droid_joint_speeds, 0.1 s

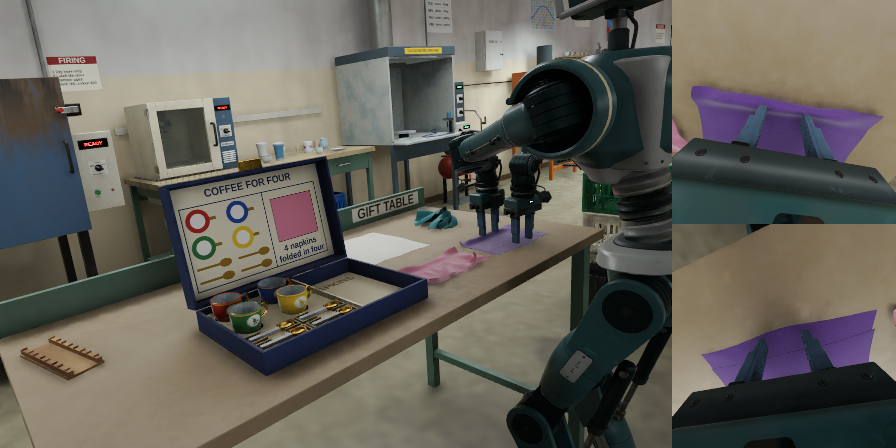R joints 84 41 -119 124 -116 67 -82, 319 -148 23, 3 -1 -100, 13 99 0, 48. L joints 71 -20 -96 47 -102 79 62, 434 -158 25, -3 1 -100, -12 -99 0, 48. Torso joints 421. Base. Camera -377 1126 449, 75 -62 -24, -66 -75 -10

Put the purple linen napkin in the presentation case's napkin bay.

[-0.08, -0.04, -0.02, -0.08, -0.07, -0.04, 0.00, 0.56, -0.06, -0.04, -0.03, -0.12, -0.02, -0.06, -0.07, 0.57, 0.000, 0.000, 0.000, 0.00]
